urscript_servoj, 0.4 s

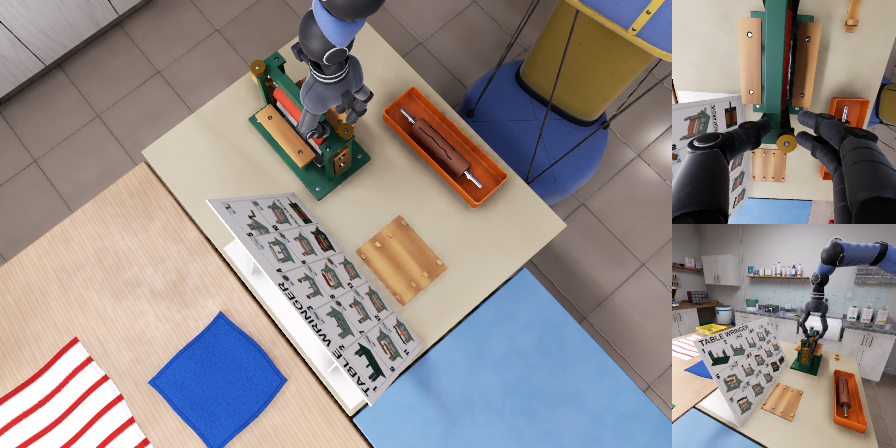R joints 127 40 -123 105 -75 25 -19, 751 -277 206, 0 1 -100, -98 19 0, 32, tips 0 -27 176, 15 27 178, -15 28 178. Torso joints 642. Base. Camera 1065 19 1107, -18 -18 -97, -63 77 -3
servoj([2.2212, 0.6968, -2.1548, 1.8398, -1.3076, 0.4305, -0.3250])
rq_move(201)
set_thumb([0.000, -0.027, 0.176])
set_index([0.015, 0.027, 0.178])
set_middle([-0.015, 0.028, 0.178])
set_torso([0.642])
set_base([0.000, 0.000, 0.0000])

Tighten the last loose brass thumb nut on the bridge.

servoj([2.1897, 0.6207, -2.1300, 1.7892, -1.2976, 0.4424, -0.2907])
rq_move(200)
set_thumb([0.000, -0.029, 0.177])
set_middle([-0.015, 0.024, 0.177])
set_base([0.000, 0.000, -0.0015])
